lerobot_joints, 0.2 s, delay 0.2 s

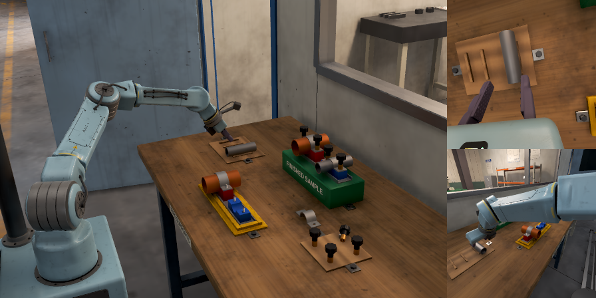R joints -68 69 -66 72 45 49 173, 658 402 87, 55 0 -83, 1 -100 1, 49. Torso joints 530. Base. Camera 102 -1126 774, 30 86 -41, 93 -35 -6
{"j1.pos": -68.1, "j2.pos": 69.4, "j3.pos": -66.2, "j4.pos": 71.6, "j5.pos": 45.4, "j6.pos": 49.3, "j7.pos": 172.6, "grip.pos": 69, "t1.pos": 529.9, "forward.pos": 0.0, "left.pos": 0.0, "turn_left.pos": 0.0}

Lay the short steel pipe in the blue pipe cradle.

{"j1.pos": -68.3, "j2.pos": 71.4, "j3.pos": -68.1, "j4.pos": 70.8, "j5.pos": 47.7, "j6.pos": 49.7, "j7.pos": 172.7, "grip.pos": 69, "t1.pos": 528.5, "forward.pos": 0.0, "left.pos": -0.2, "turn_left.pos": 0.0}
